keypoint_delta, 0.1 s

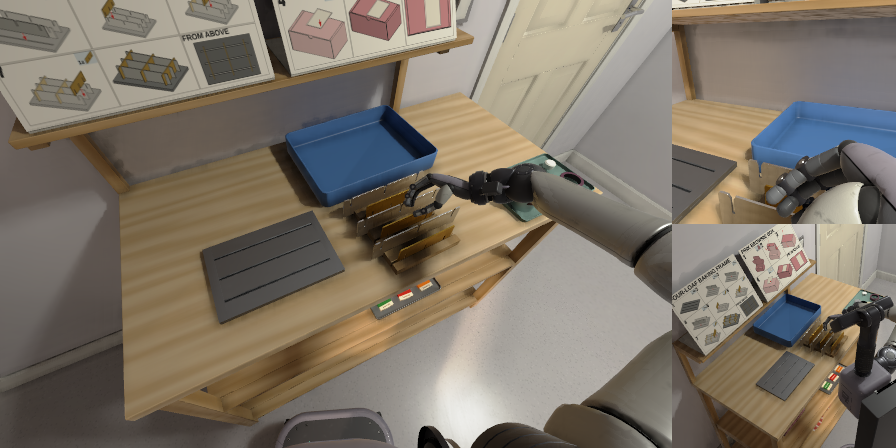R 162 463 397, -70 64 -30, -45 -6 89, 19, tips 12 24 104, 18 55 105, 3 55 105, -10 56 102. Base. Head -4 53. Camera 587, 0 80 60, 100 0 0

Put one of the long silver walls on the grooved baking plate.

R497516502506499488500501496t500500500i500500500m500500500r500501500 B500500500
